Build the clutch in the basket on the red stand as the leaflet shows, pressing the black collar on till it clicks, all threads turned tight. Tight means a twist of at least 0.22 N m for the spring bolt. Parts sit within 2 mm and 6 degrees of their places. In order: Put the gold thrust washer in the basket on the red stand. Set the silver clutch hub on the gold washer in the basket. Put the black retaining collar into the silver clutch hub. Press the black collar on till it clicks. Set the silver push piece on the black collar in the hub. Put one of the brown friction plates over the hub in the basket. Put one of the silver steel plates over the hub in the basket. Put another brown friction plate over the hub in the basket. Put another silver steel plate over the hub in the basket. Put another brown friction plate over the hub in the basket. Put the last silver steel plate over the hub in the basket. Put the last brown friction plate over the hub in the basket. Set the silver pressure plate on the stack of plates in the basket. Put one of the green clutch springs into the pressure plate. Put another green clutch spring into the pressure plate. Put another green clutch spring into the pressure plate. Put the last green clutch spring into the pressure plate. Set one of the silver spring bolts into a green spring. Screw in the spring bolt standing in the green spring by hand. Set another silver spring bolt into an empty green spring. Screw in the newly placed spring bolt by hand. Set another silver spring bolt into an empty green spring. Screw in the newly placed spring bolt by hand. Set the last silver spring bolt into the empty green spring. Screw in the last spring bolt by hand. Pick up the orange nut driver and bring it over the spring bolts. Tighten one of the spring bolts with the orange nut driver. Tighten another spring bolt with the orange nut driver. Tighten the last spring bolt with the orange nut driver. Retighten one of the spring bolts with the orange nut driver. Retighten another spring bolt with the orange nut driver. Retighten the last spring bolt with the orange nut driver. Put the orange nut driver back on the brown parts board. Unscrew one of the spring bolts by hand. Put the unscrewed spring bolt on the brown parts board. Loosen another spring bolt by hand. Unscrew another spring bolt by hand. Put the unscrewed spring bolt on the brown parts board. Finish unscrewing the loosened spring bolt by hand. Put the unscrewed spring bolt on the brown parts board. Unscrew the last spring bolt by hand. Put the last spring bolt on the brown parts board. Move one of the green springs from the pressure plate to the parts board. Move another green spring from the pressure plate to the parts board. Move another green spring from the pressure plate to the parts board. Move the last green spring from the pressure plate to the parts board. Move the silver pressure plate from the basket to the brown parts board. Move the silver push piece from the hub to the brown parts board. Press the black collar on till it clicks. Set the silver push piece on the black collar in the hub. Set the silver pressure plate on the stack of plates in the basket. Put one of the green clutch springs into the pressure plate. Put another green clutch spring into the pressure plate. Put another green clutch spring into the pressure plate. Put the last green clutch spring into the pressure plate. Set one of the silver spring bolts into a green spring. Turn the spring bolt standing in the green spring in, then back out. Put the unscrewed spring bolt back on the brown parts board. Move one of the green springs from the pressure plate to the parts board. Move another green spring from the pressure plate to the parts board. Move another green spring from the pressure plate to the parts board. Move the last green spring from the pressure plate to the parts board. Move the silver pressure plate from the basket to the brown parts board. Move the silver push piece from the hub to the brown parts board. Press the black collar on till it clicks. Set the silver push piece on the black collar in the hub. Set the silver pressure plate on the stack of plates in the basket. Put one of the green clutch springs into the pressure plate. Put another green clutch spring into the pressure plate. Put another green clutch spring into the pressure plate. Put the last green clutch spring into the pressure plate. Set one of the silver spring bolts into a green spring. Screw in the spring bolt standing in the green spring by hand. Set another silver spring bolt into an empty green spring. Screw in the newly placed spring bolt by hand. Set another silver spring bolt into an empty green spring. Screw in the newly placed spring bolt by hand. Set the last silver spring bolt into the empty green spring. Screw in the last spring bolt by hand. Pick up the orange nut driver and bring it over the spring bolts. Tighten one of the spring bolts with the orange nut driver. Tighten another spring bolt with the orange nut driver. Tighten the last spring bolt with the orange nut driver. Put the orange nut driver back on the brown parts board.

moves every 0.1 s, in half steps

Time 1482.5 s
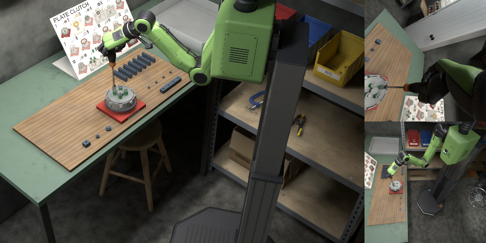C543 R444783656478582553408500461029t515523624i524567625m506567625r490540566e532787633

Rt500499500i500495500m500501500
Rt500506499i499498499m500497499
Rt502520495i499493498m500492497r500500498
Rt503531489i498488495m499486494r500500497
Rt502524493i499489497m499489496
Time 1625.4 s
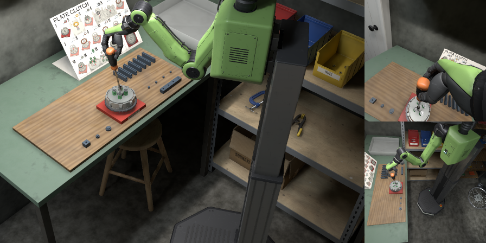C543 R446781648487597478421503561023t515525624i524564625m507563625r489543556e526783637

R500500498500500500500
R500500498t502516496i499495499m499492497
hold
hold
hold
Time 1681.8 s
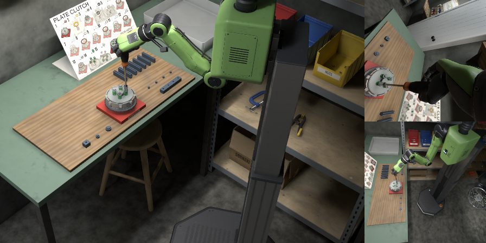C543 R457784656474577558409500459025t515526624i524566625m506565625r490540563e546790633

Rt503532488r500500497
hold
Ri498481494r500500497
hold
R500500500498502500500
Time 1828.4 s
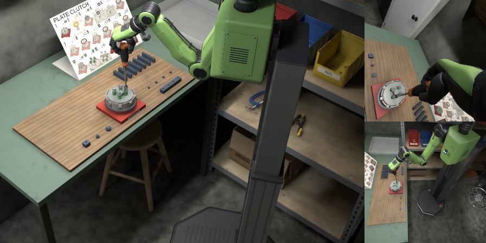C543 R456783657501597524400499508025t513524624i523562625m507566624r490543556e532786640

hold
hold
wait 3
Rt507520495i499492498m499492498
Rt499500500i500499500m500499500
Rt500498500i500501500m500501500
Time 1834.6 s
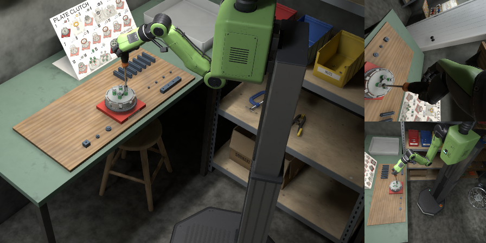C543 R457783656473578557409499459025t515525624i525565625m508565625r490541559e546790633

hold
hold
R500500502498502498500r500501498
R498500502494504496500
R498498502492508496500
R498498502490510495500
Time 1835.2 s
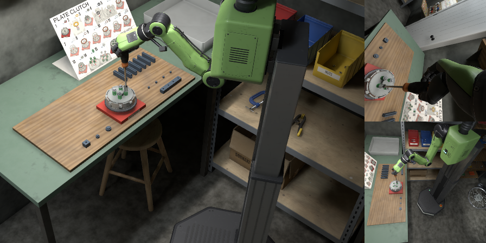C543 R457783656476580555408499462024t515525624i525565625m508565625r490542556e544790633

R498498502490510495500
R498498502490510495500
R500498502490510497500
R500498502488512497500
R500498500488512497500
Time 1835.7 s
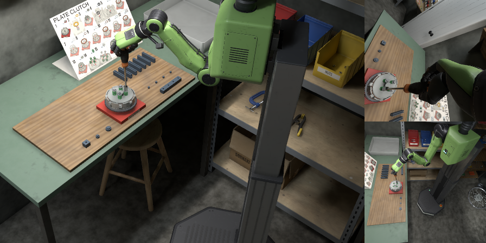C543 R457783656484586549404499471024t514525624i525565625m508565625r490542556e540789635

R498498500490512497500t508544479r500501500
R498498502490512497500
R500498502490512497500
R500498500490512497500t510545478
R500498500490512497500
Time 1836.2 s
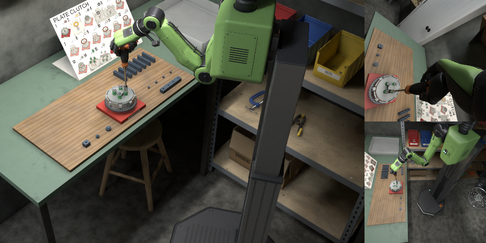C543 R456783656491590542402499480024t512525624i525564625m508564624r490543556e537788636

R500498502490512499500
R500498502492510498500
Rt513545477
R502498500498504498500
hold
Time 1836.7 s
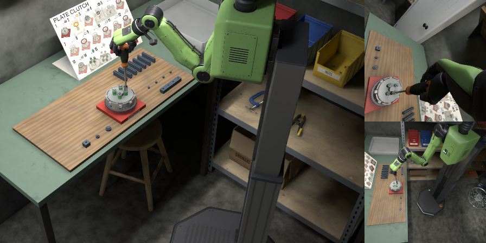C543 R456783656494592538401499486024t511525624i526563625m508565624r490543556e535787637

Rt514545478
hold
Rt515545477
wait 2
R502498500502498500500
R502498500504496500500t516545477i495478491
R502498500508492500500
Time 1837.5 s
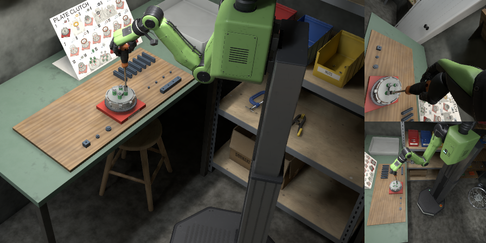C543 R456783656492591540401499484024t513525624i526564625m508564624r490543556e536787637

R504500500512488501500
R504500500512486503500
R504500500512486503500i494477490m497480492
R502502500512486503500
R502502500514486503500
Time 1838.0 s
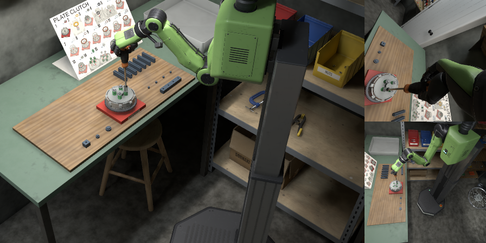C543 R457783656484586549404499470024t516525624i525565625m507564625r490543556e539788635

R502502500514488505500
R502502500512488505500
R502502500510490503500
R502502500508492504500
R500502500i495474489m498480490
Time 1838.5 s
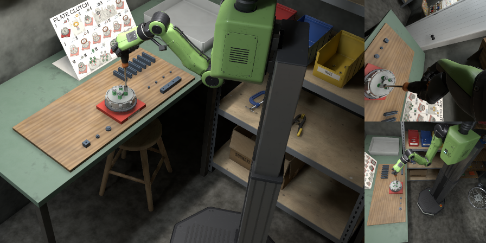C543 R457783656477580556408500461024t519526624i525566626m507564626r490543556e543789633

hold
hold
Rt508538483i494478491m498484492
Rt507532488i494481493m498487494
Rt507528490i495483494m498489495
Rt507525492i497485495m498490495
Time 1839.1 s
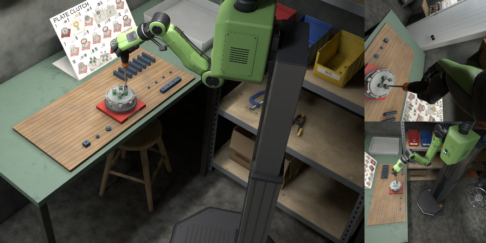C543 R457783656477580556408500461025t518525624i524566626m506564626r490543556e544790633

Rt507523493i497486496m499492496
Rt506521494i497487496
Rt506520494m500493497
Rt506519495i498488496m500494497
Rt505518495
R500492500
R498482502i499489497m500494498
R486478505498502500500
R474476507496504498500t502517496
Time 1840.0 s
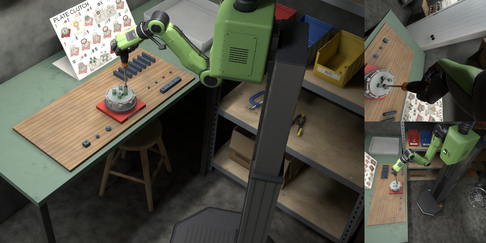C543 R456782656478580555408500462025t521525624i524567626m506564625r490543556e541789634

R458480504498502498500t499517496m500495498
R450480499500498500500t498517496
R454488497500496500500t497516496m500497499
R464498498
R478502499
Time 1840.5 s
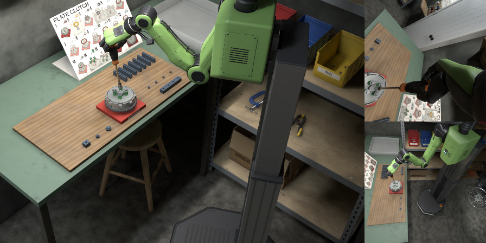C543 R445779657478581554408501461025t520525624i524567626m506564625r490543556e530785634

R492506500
R500506500500500500500t497516496
hold
hold
hold
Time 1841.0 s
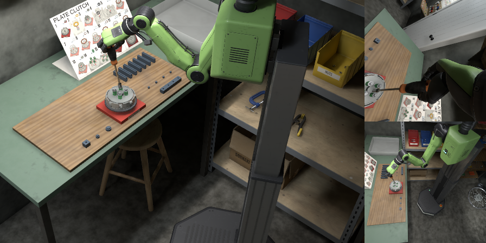C543 R444780657478581554408501461025t517525624i524567626m506564626r490543556e529785634

hold
R502498500500500504500
R502498500500500506500
R504498498501500510500
R502498498501502510500t498516496
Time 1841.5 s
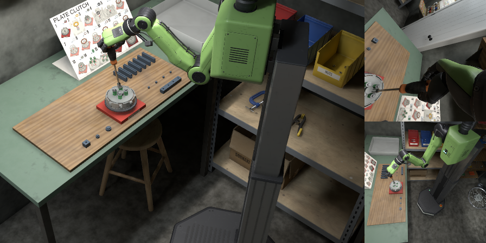C543 R444780657475580554408497461025t517525624i524567626m506564626r490543556e531786633

R502498498501502510500
R502498500500500508500
R502500500500500506500
hold
hold
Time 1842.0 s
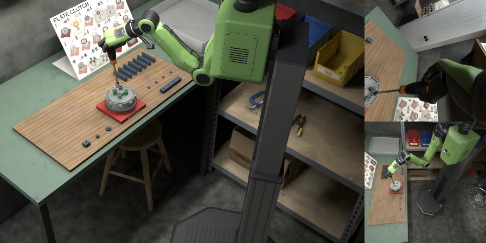C543 R444779657470578554408491462025t515525624i524566626m506565626r490543556e535787633

hold
hold
R500500500500502502500
R498500502498504504500
R498500502496506506500
R496502504494506508500
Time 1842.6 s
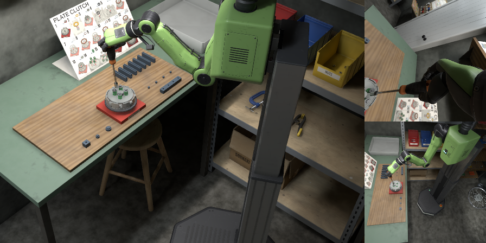C543 R444780657469579553407488464025t514525624i524566626m506565626r490543556e536788633

R496502502494506508500
R498502502496504506500
hold
hold
hold
hold
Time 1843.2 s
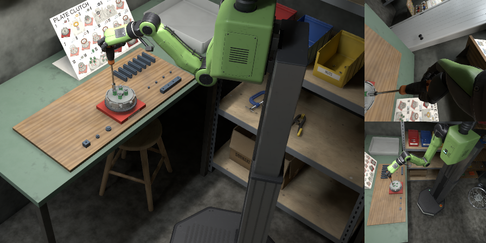C543 R443780658467578553407483467025t514525624i524566626m506565626r490543556e538788634

hold
R500502498t501515496m501494498
R500504496
hold
R500502496
hold
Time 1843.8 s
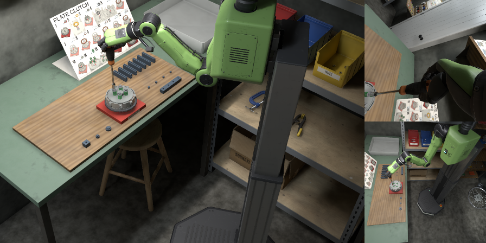C543 R443780657467578552407483466025t514525624i524566626m507565626r490543556e538788633

hold
R498502500500500500500
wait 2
R500498500
R500494500
R500494502498502500500t502516496
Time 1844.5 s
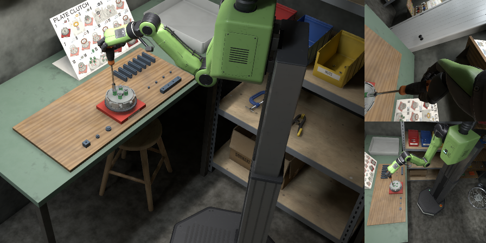C543 R443780657467579552407483466025t514525624i524566626m507565626r490543556e537788633

R500496504496504500500
R500498502496504500500
R500498502496504500500
hold
R500500500
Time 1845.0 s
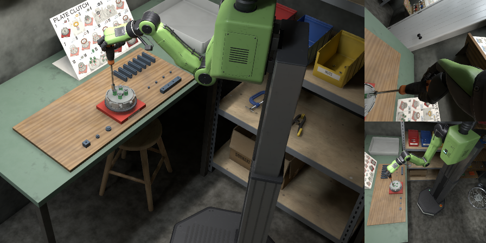C543 R443780658468580551406482470025t515525624i524566626m507565626r490543556e537788634

hold
hold
hold
R504500502
R504500506500502500500
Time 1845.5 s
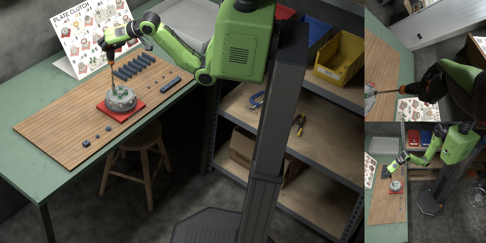C543 R443780658468580551406482470025t515525624i524566626m507565626r490543556e537788634

R504500506
hold
hold
R500498500
hold
hold
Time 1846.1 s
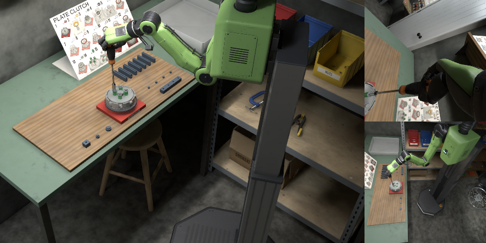C543 R444780658469580551406482470025t515525624i524566626m507565626r490543556e538788635

R502500498
R502502498
R502504498
R500506498
hold
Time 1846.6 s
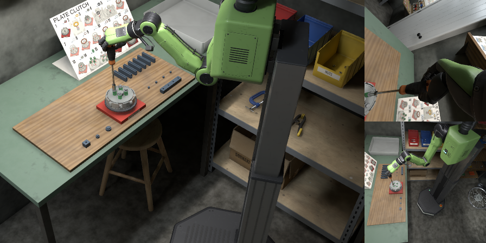C543 R444780658468580551406482470025t515525624i524566626m507565626r490543556e538788635

R500504500
hold
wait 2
R500504500498502498500
R500504500494504496500
R500504500492506496500
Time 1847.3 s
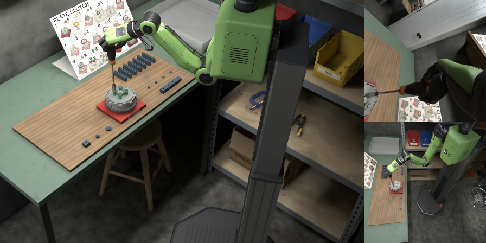C543 R444780658470582549406482472025t515525624i524566625m507565626r490543556e538788635

R498504500492506496500
R498502500492506496500
R498502500490506495500t503516496
R498502500490508497500
R498504500490508497500
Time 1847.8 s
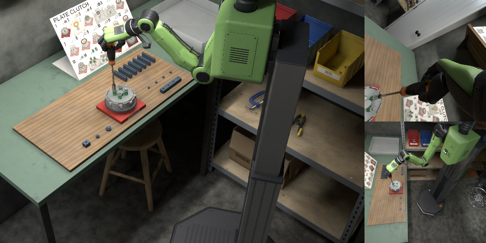C543 R444780658474586544404482479025t515525624i524566625m507565625r490543556e535787636

R500504500492506496500
R500504500492506496500
R498504500492508496500
R498502500492506498500
R498502500496504498500
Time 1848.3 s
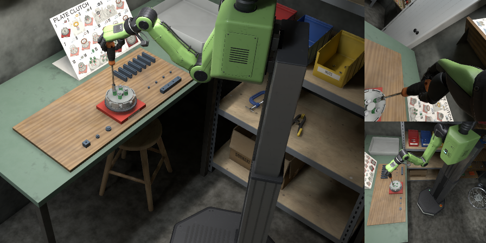C543 R444780658478589540403483485025t514525624i524566625m507565626r490543556e533786636

hold
hold
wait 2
R500504500502498500500
R500504498504496500500t504516496
R502502498506494502500
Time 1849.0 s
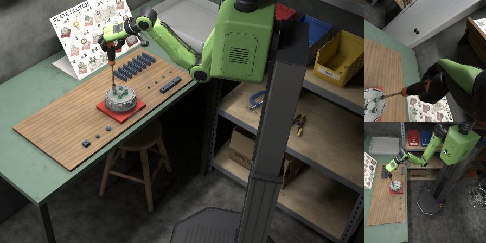C543 R444780658478589541403484484025t515525624i524566625m507565626r490543556e533786636

R500504498506494502500
R500504498506494500500
R500504498506494500500
R500504498508494502500
R498504498506494502500
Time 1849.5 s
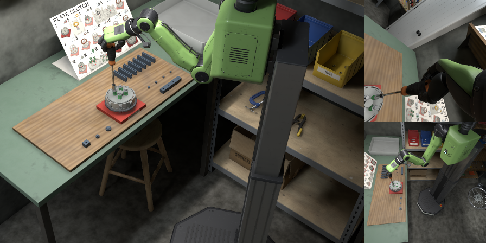C543 R444780658475586545404484478025t515525624i524566625m507565626r490543556e534787636

R498504498504496500500
hold
hold
hold
hold
R500498498
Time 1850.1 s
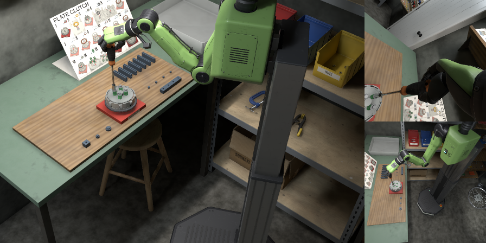C543 R444780657475585546404484476025t515525624i524566625m507565626r490543556e534787635

R500494498
hold
hold
R500496500
hold
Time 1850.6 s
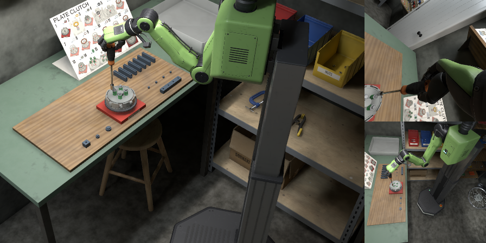C543 R444780657475585546404485476025t517525624i524566626m507565626r490543556e534787635

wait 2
Rt500516496
R498498500500500498500
R498498500500500494500
R498498502500500494500
R498500502502498494500
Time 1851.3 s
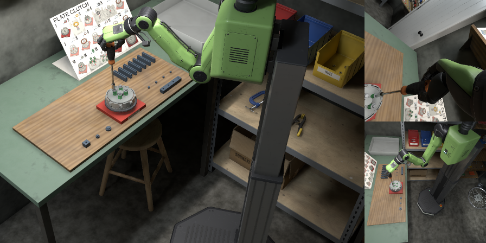C543 R443779658477586546404487476025t516525624i524566625m507565626r490543556e532786636

hold
R500500500500500498500
hold
hold
hold
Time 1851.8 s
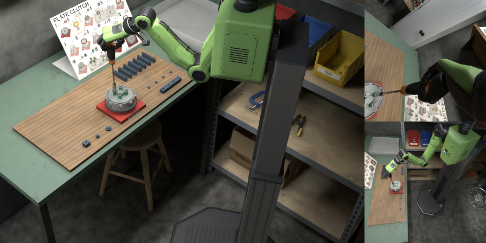C543 R443780658478586546404489475025t516525624i524566625m507565626r490543556e531786636

hold
R500498498
R500498494500498500500t499516496
R502498492
R502500494
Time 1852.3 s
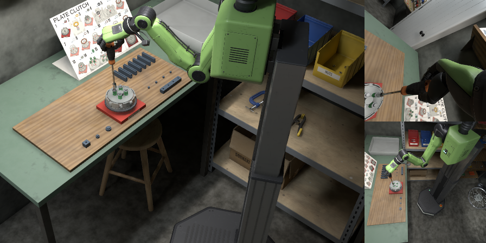C543 R443779657478586546404489475025t515525624i524566625m507565626r490543556e531786635

hold
R500500498
hold
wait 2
R498500498
R496500498500498500500
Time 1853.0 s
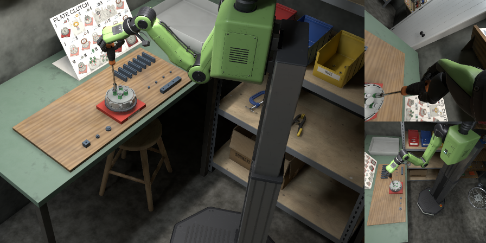C543 R443780657478586546404489474025t515525624i524566625m507565626r490543556e531786635

hold
R496498498
hold
R498500500
hold
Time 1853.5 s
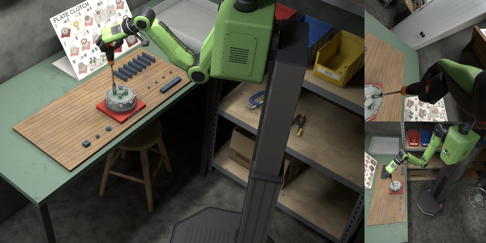C543 R442780656478586545404489474025t515525624i524566625m507565626r490543556e530786634

hold
hold
R502500500
R502504500
R500506500t502516496m500494497
R500506500
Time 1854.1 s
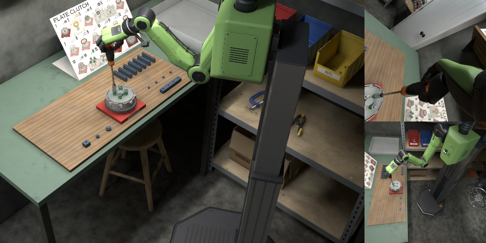C543 R442780657477586546404489474025t515525624i524566625m507565626r490543556e531786634

hold
hold
hold
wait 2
R500504500502498500500
R500504500504496500500
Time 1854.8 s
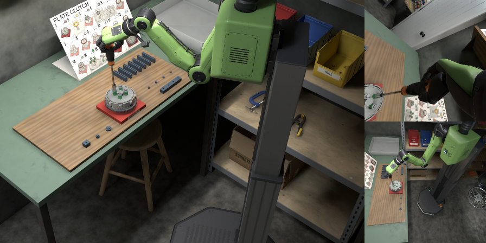C543 R443781657477586546404489473025t515525624i524566625m507565625r490543556e531786634

R502504500506494502500
R502504500508494504500
R502504502508494504500
R502502500506496502500
R502502500506496502500
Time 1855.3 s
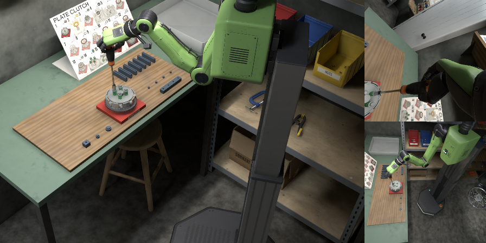C543 R443781657473582550406489468025t515525624i524566625m507565625r490543556e534787634

R500502500508494504500
R500502502508494504500
R502502502508496504500
R502502500508496504500
R502502500508494504500
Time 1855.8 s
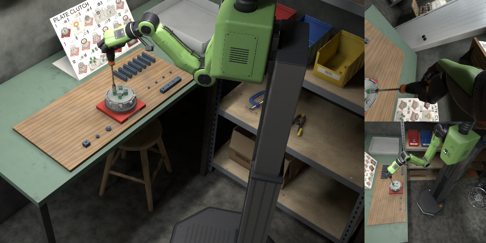C543 R443781657468578554408488463025t515525624i524566625m507565625r490543556e536788633

R502502500508496504500
R502502502508496504500
R502502502508496504500
R500500502508496506500
R502500500508496506500
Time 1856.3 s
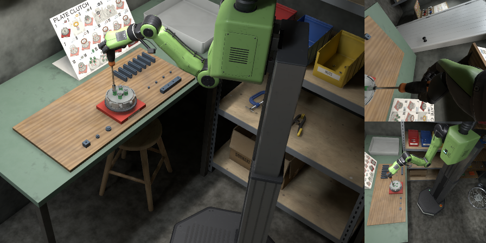C543 R443781657463573557410488459026t516525624i524566625m507565625r490543556e540789632

R502500500508496504500
R502500500508496504500
R500500500506496504500
R500500500504498502500
hold
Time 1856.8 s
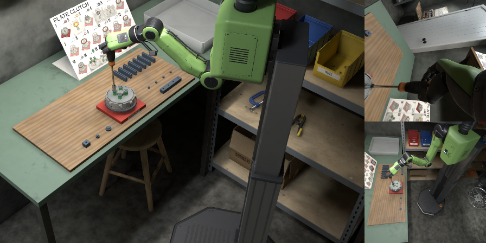C543 R443781657460569560412487455026t516525624i524566625m507565625r490543556e542790631

hold
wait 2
R502502502
R502504502
R500506502t499516495i498490497m499494498
R500506500
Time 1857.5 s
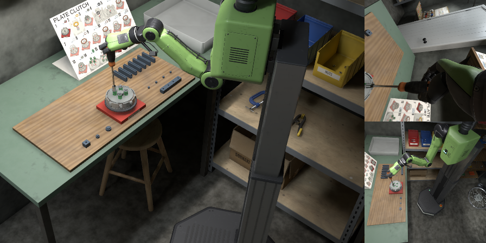C543 R443782657460569560412488455026t516525624i523566625m506565625r490543556e543790631

R500504500
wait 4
R500502502t500508498i500495499m500497499
Rt501500500i500499500m500499500
Rt500499500i500502500m500502500
Rt500498500i500503500m500503500
Rt500497500i500504500m500504500
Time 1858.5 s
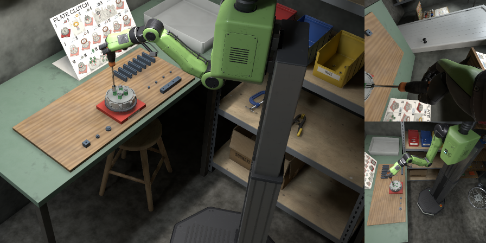C543 R444782657460569560412488455030t515523624i523568625m506567625r490543556e543790631

Rt500492500i500509500m500511500r500499502
Rt500491500i500511500m500513500r500498506
Rr500497507
Rr500498506
Rr500499504
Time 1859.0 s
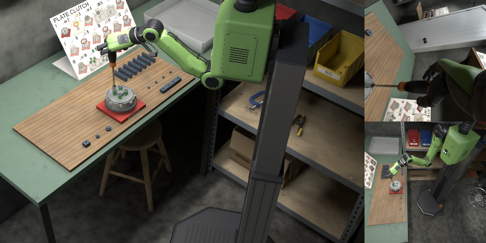C543 R444783657460569560412488455052t515513624i523580625m506581626r490540563e543790631

Rr500500503
hold
hold
R500502498498500496500
R498502498496502492500
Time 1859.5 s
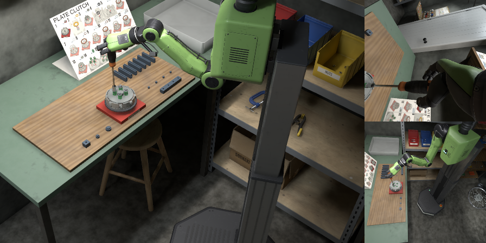C543 R444783657460569560411488455053t515513624i523580625m506581626r490540566e543790631

R498502498493502488500
R500502498495502488500
R500502496495502488500
R500502496493502488500
R500500496493502488500
